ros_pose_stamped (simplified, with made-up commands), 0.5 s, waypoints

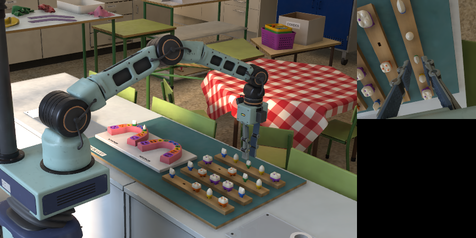R 689 -109 89, 0 -1 -100, 100 -1 0, 26. Base. Camera -650 -1184 882, 63 68 -37, 74 -67 2
pose: {position: {x: 0.6892, y: -0.1087, z: 0.0886}, orientation: {x: 0.712, y: 0.702, z: -0.005, w: 0.001}}
gripper: {position: 0.0264}
base: {forward: 0.0000, left: 0.0000, turn_left: 0.000}

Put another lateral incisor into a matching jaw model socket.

pose: {position: {x: 0.6890, y: -0.1088, z: 0.0631}, orientation: {x: 0.709, y: 0.705, z: -0.005, w: 0.002}}
